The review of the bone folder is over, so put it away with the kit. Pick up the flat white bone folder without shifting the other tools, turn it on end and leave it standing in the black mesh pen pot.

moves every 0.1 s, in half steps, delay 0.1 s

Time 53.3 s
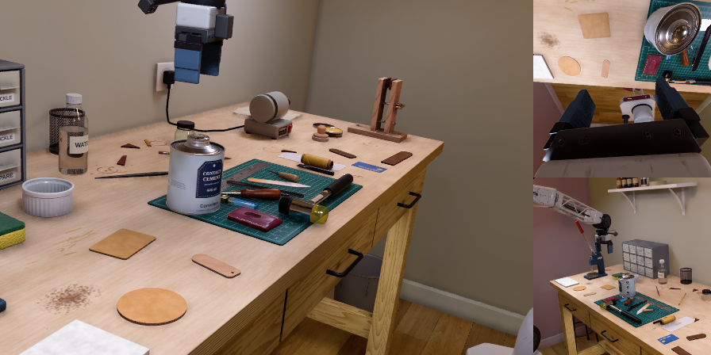C518 R474538493500600500520500598094e622437479

hold
R504502510500500498500
R511504526498498492500
R520508551498498486500
R528512573499496482460
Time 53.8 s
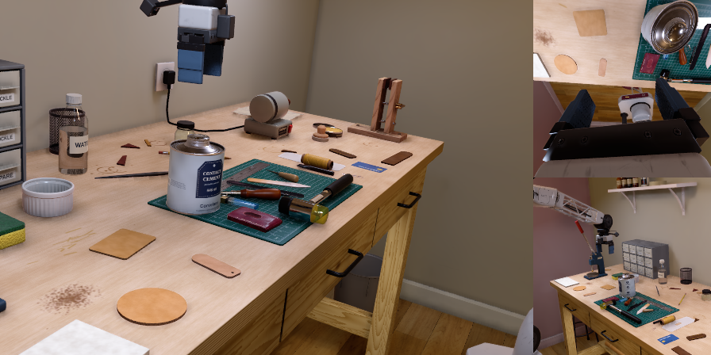C518 R477538498505600499519500598094e621437480

R533518587499494478460
R537524597497494474460
R539528601497496474466
R538532603499496474500
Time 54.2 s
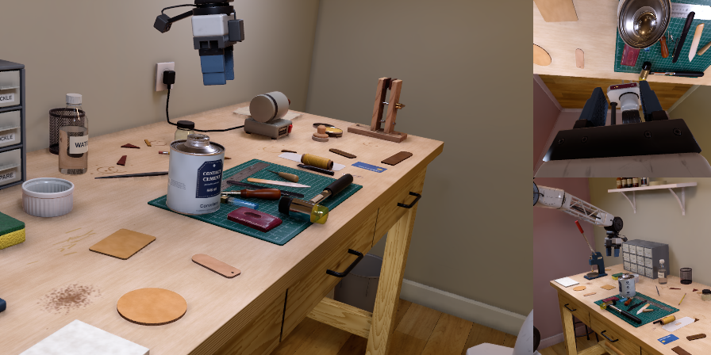C518 R484543518522598497515499599037e615438485

R539536601499494474500
R537540599497494474500
R537542597499496476500
R535548595499496476500
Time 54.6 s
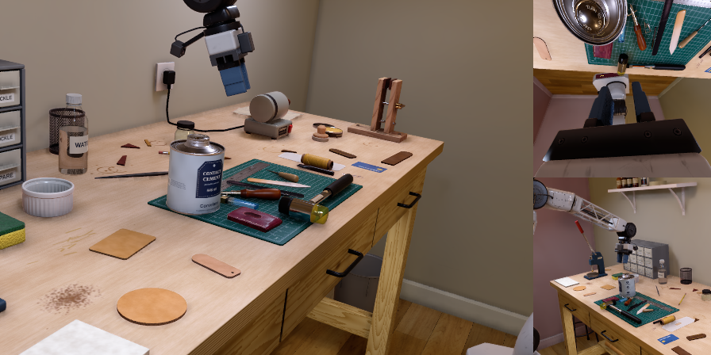C518 R492551538539592496512499599031e607441492

R533552591499494476500
R531560589499494476500
R531566585499494478500
R529574581499496478500
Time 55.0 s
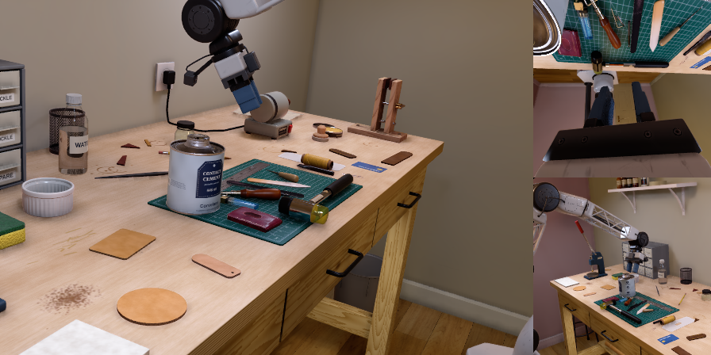C518 R499563557554584497508499600031e597445501

R526578573499496478500
R524586565499496480500
R518588553499494482500
R515584541499496484500
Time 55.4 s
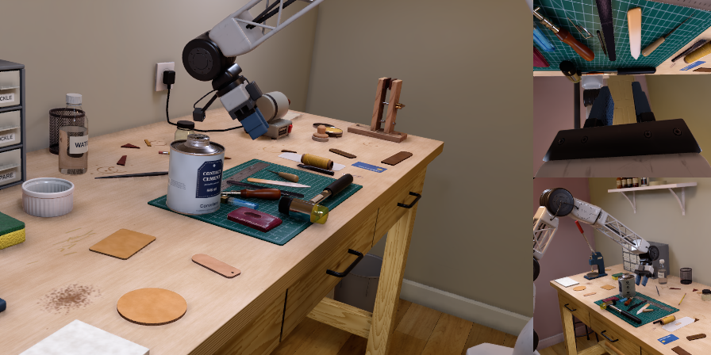C518 R504578569564577497506500600031e587451509

R509570526498496488500
R505552518500498492500
R502528508
R500512502500500498500
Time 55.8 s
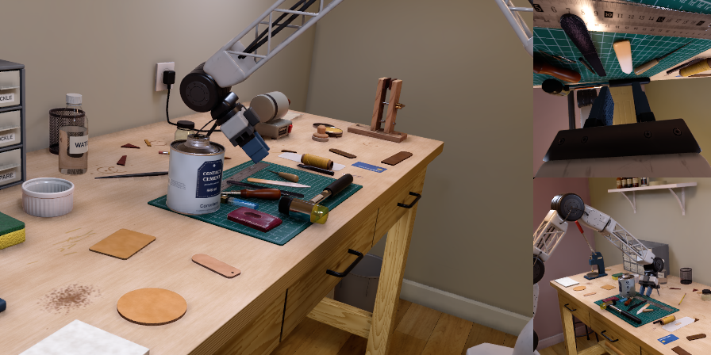C518 R506592575570571497504500600031e577458517

hold
hold
R500500502
R500508506
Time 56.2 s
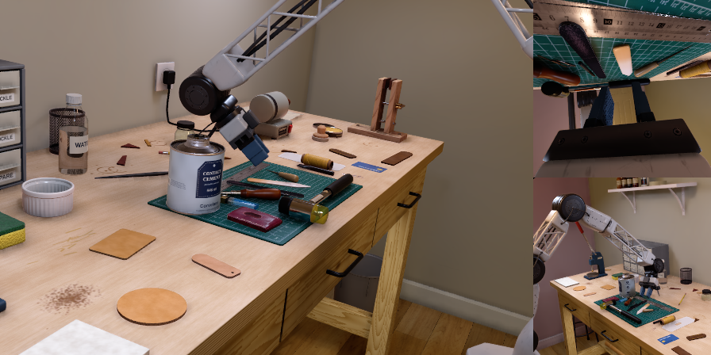C518 R505592575571571497504500600031e577458517

R500514510
R500520510
R500524508500498500500
R500530504
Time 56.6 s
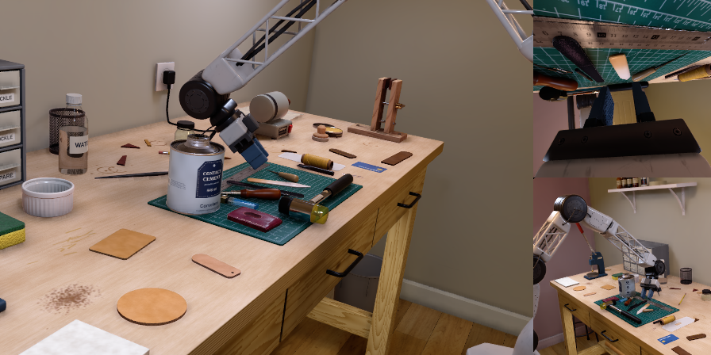C518 R505596577571571498503500600031e575460519

R500534502
R500534500
R500528500
R500514500
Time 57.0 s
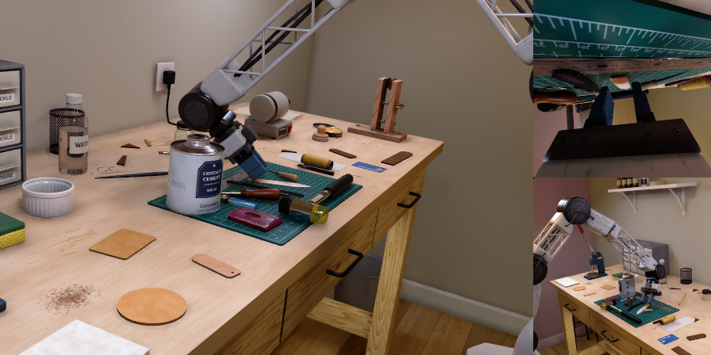C518 R505602577571571498503500600031e572463520

R500504500
hold
R500500500500500500469
hold
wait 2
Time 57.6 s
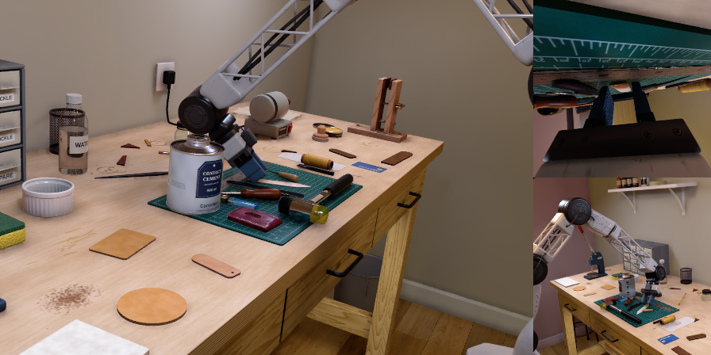C518 R505603577571571498503500600029e571463521

hold
hold
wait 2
R498482500
R496460500500500502500
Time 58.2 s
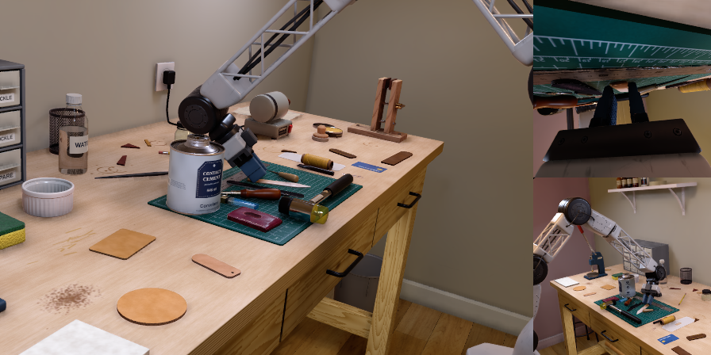C518 R505603577571571498503500600021e571463521

R488432502502500508500
R478418505501500516500
R466412507501500526500
R456412508499500532500
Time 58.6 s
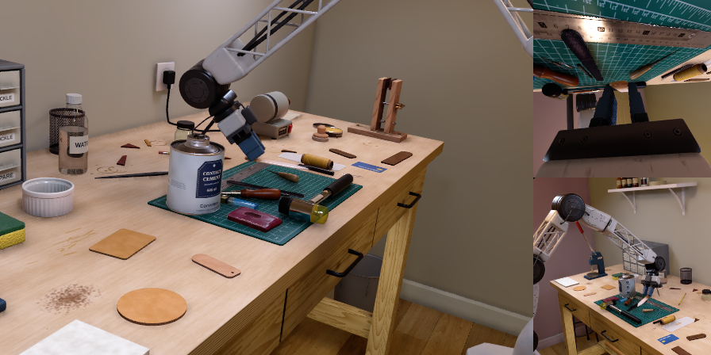C518 R501586578562578499503500600021e580456515

R446418510501500536500
R437422514501500540500
R427426516501500540500
R417428515501500540500
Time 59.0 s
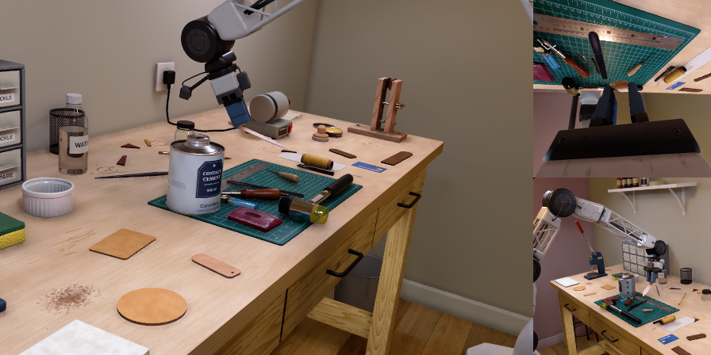C518 R488569581539592499503500600021e589451511

R411436515501500540500
R405438519501500540500
R397444521501500540500
R393450520501500540500
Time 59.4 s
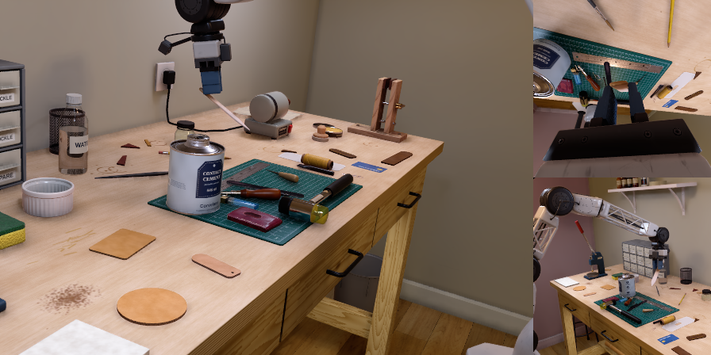C518 R468556584512599500503500600021e589450511

R389458520501500540500
R387462520501500540500
R385468520501500540500
R385472522501500542500
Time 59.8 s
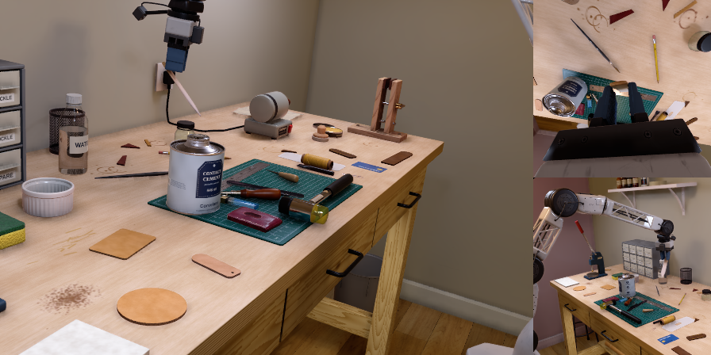C518 R445547589484599500503500600021e583453514

R391482520501500540500
R399486519501502538500
R417492515501502530500
R440496512501500522500
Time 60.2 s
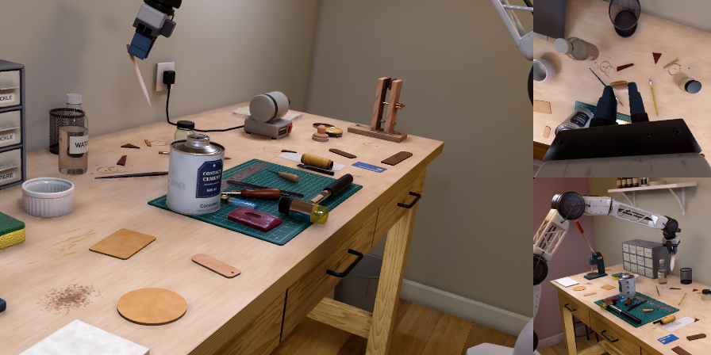C518 R425544593459591501503500600021e576457518

R468500505502500514500
hold
hold
hold
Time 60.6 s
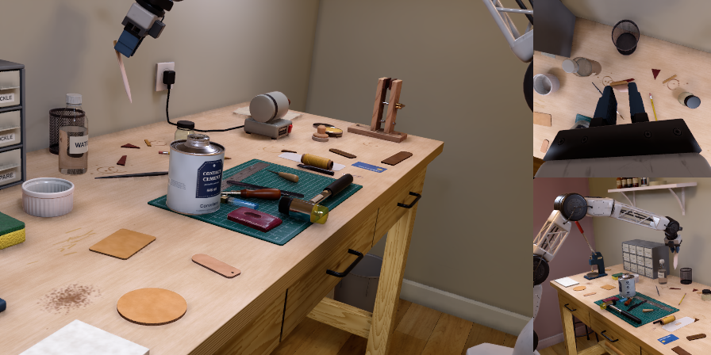C518 R421544593454589502503500600021e575458518

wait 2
R484500503500500506500
R464498507500500514500
R446502510501500522500
R434502512501500528500
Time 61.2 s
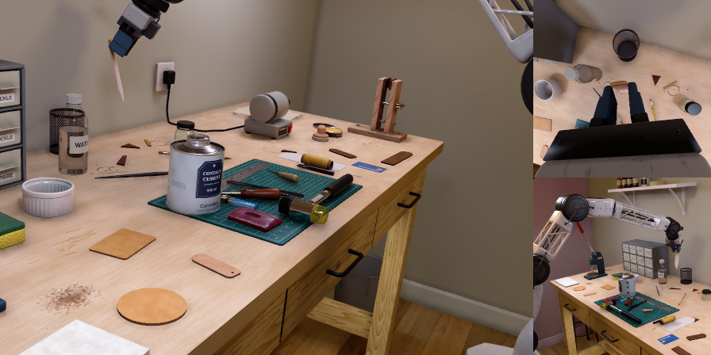C518 R416544594448586502503500600021e574459519

R421508515501500532500
R415516517501500532500
R425528515501500526500
R444534512501500520500
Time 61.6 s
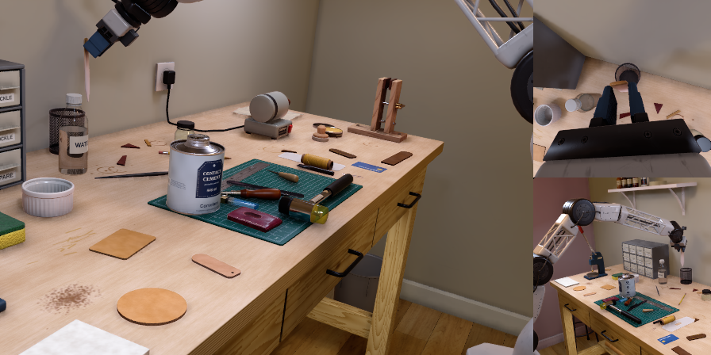C518 R398547598430572502503500600021e564467524

R470548507500500512500
R494558502500500506500
R508562500e492506508
R512564500
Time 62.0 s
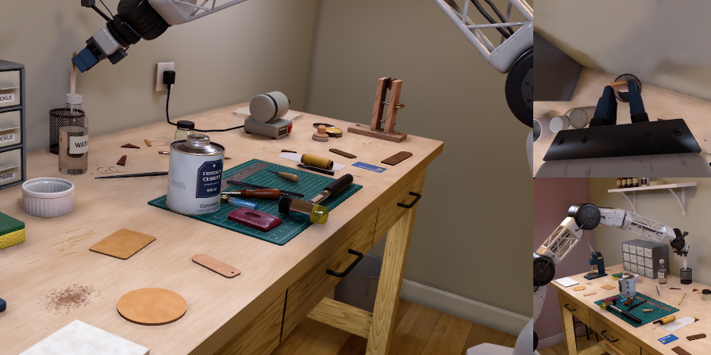C518 R395558599426567502503500600021e560471526

R512562500
R512562500
R512556500
R512548498
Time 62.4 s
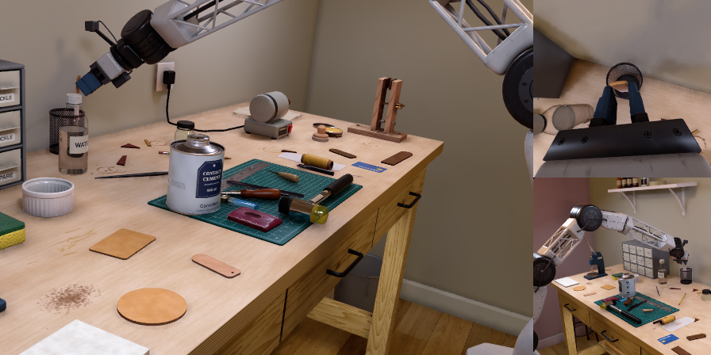C518 R397571599426567502503500600021e559473527

R508538498
R506528500
R504514500
R502506500
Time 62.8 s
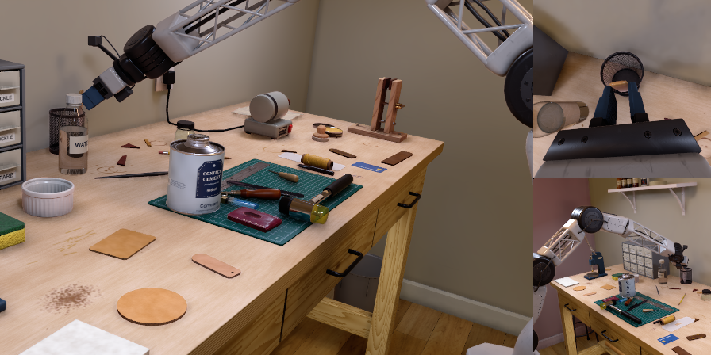C518 R399577599426568502503500600021e558475528

hold
hold
R500500500500500500514
hold
hold
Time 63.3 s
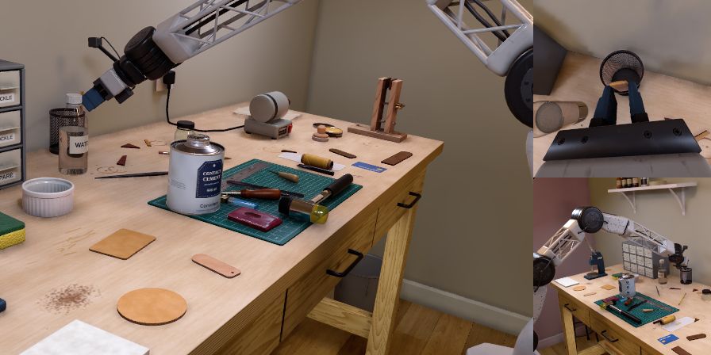C518 R399577599426568502503500600030e558475528

hold
R504494498500500500540
R514486498500500500540
R526474499500500500540
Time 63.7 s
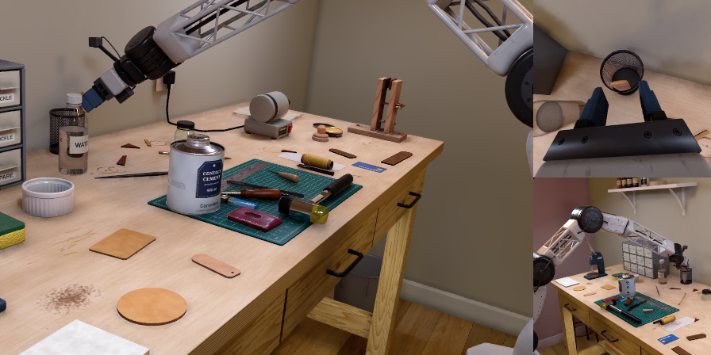C518 R400576599426568502503500600064e559474528

R538466499500500500530
R544458500
R548456500
R544458500
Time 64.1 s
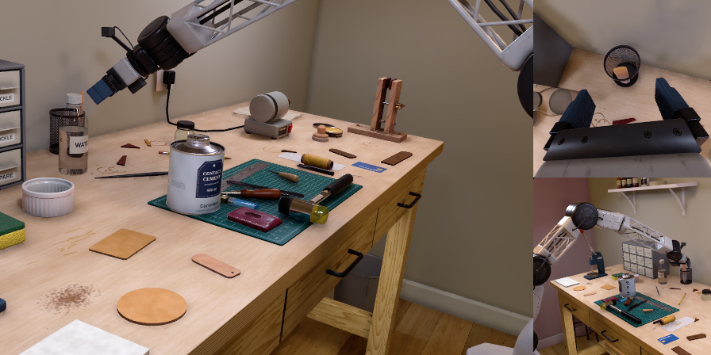C518 R409568598426567502503500600094e567468525

R538464499
R526478501
R512488500
hold
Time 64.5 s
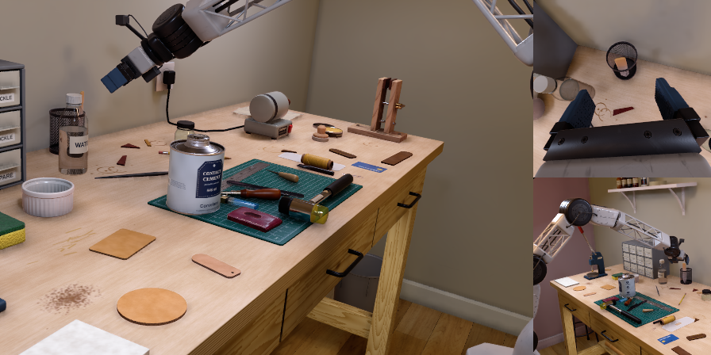C518 R414562598426567502503500600094e573464523

hold
hold
hold
hold
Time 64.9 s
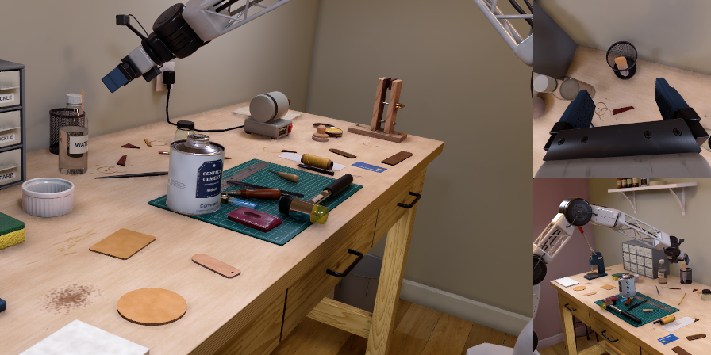C518 R414562598426568502503500600094e573464523

hold
hold
hold
hold
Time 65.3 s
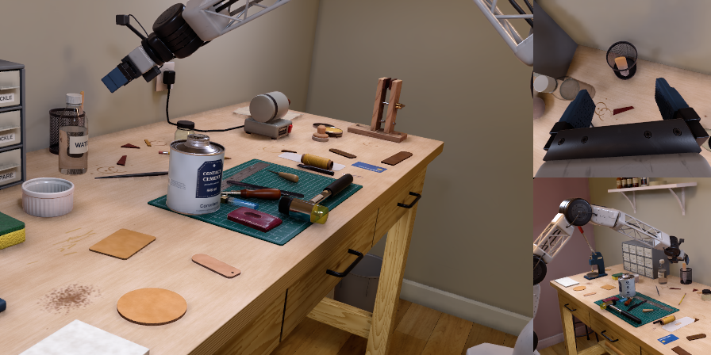C518 R414562598426568502503500600094e573464523

done
